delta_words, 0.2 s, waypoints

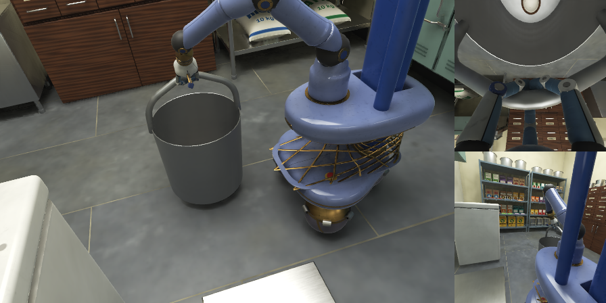R -224 630 1160, -14 84 52, -94 -27 19, 0, tips 0 -4 142, 8 2 137, -8 4 139. Camera 1242, -6 66 74, 100 10 0

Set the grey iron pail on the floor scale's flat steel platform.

R right 4 up 27 near 17 tipnear 1 ccw 2 open 2t500516488i486494489m514491488
